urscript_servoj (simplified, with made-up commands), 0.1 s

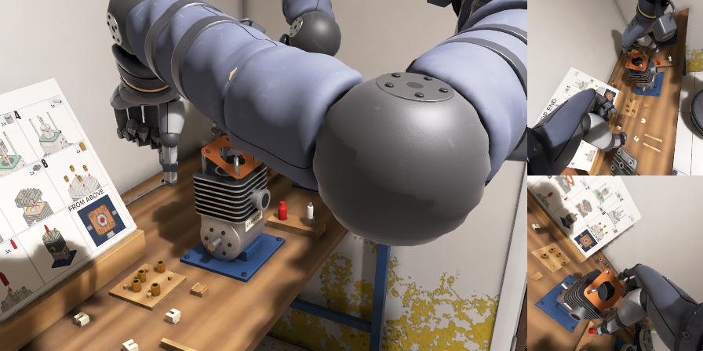R joints 102 8 -109 120 59 -101 114, 436 -17 1031, 8 -26 -96, 99 -9 10, 66, tips 17 -9 124, 15 101 125, 6 43 74, -10 40 66, -22 39 59. L joints 83 74 -77 117 102 -61 -18, 459 244 1095, 0 -1 -100, -52 86 0, 25, tips 15 -19 125, 15 -74 126, 6 -43 74, -10 -40 66, -22 -39 60. Torso joints 755. Base. Camera 176 841 1380, 24 -88 -42, -97 -25 -1
right: servoj([1.7766, 0.1390, -1.9030, 2.0882, 1.0326, -1.7575, 1.9840])
right: rq_move(80)
right: set_thumb([0.017, -0.009, 0.124])
right: set_index([0.015, 0.101, 0.125])
right: set_middle([0.006, 0.043, 0.074])
right: set_ring([-0.010, 0.040, 0.066])
right: set_little([-0.022, 0.039, 0.059])
left: servoj([1.4509, 1.2920, -1.3384, 2.0455, 1.7875, -1.0665, -0.3161])
left: rq_move(189)
left: set_thumb([0.015, -0.019, 0.125])
left: set_index([0.015, -0.074, 0.126])
left: set_middle([0.006, -0.043, 0.074])
left: set_ring([-0.010, -0.040, 0.066])
left: set_little([-0.022, -0.039, 0.060])
set_torso([0.755])
set_base([0.000, 0.000, 0.0000])

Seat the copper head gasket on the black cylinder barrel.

right: servoj([1.8089, 0.2012, -1.9253, 2.1567, 0.9572, -1.6375, 1.8309])
right: rq_move(73)
right: set_thumb([0.015, -0.010, 0.124])
right: set_index([0.015, 0.104, 0.125])
right: set_middle([0.006, 0.044, 0.075])
left: set_thumb([0.015, -0.018, 0.125])
left: set_little([-0.021, -0.039, 0.060])
set_base([0.000, 0.000, 0.0001])
